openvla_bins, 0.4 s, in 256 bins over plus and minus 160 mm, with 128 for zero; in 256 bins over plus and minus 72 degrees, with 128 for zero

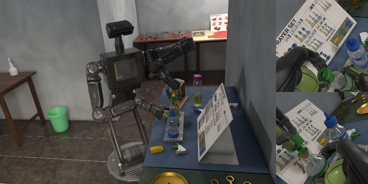R 220 129 1439, 96 17 21, 13 39 -91, 48, tips 15 13 124, 24 76 125, 6 76 125, -10 41 57, -21 40 52. L 214 38 1401, 11 91 41, -79 -17 58, 27, tips 15 -25 124, 24 -67 125, 6 -68 125, -11 -43 56, -22 -42 51. Base. Camera 1642, -11 -90 -41

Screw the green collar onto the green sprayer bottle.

128 128 128 128 128 128 84 129 141 124 127 121 127 128 123 126 128 130 127 128 129 127 129 135 131 128 128 128 33 128 128 128 128 129 128 128 128 128 128 128 128 128 128 128 128 128 128
